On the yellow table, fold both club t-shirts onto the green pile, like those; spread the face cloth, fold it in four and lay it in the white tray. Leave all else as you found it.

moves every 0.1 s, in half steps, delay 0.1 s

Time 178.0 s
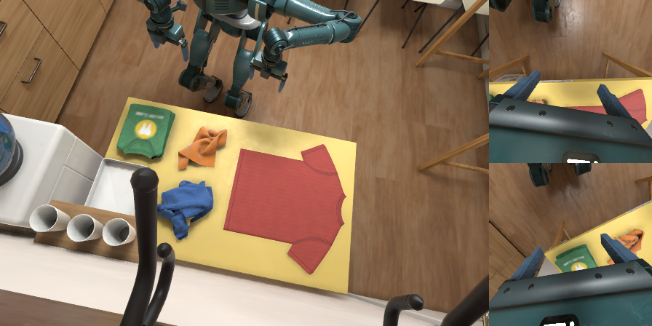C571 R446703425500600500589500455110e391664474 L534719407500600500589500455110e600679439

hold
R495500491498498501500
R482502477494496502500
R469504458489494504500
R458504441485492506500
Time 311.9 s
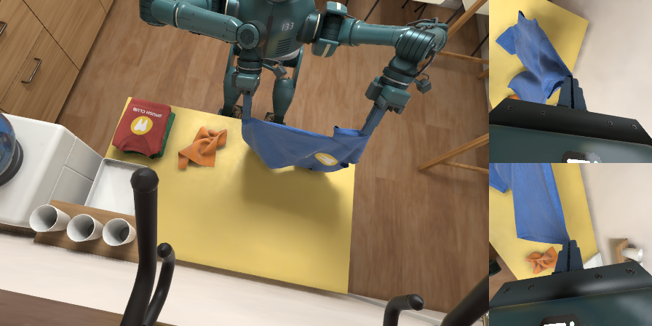C571 R511676342498578438476439424002e447646413 L587656323480579442489439421002e644651400

R490524450494500500500 L487528445492498501500e487504482
R488524451494502502500 L489530442492500501500e487504482
R490524450494502502500 L489528442494500500500e483506479
R491524448492500501500 L489528442494500502500e480506476
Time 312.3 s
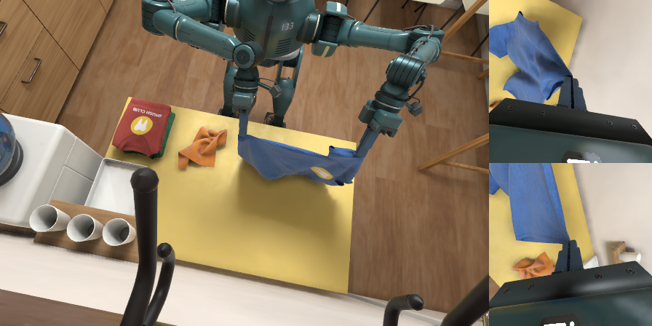C571 R508681333497576435475437427002e448649410 L585662311480576438489436424002e642652397

R488524447492500501500 L486528441493498503500
R487522449494502500500 L487526443492498501500
R491516461496500501500e509508490 L491520454494500500500
R494512472496500501500 L494514468
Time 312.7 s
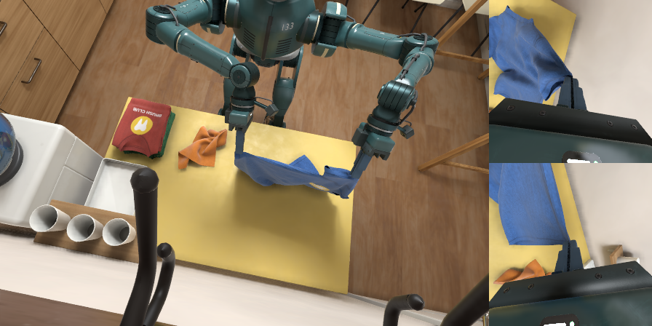C571 R506686321496573432475433430002e450653406 L582668299480573435491432427002e637653391

R497504486 L496506484
L499500496498500501500
L500498500
hold
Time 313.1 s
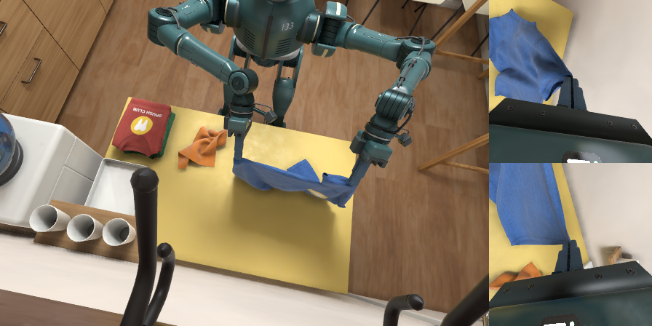C571 R505687319496572431476432431002e452654405 L581669296479572434491431428002e635654389

hold
hold
hold
hold
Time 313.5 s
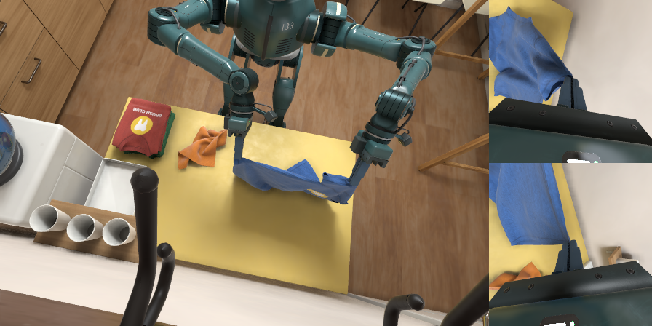C571 R506687319496572431476432431002e451654405 L581669296479572434491431428002e635654389

hold
hold
hold
hold
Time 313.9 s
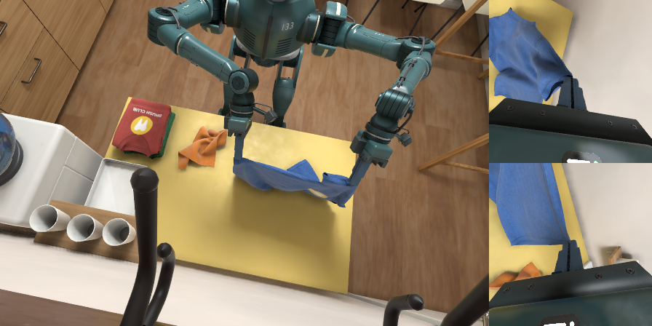C571 R506687319496572431476432431002e451654405 L581669296479572434491431428002e635654389

hold
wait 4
B501500500
R499500503 L499500503 B502501500
R496500506 L496500506 B502502500
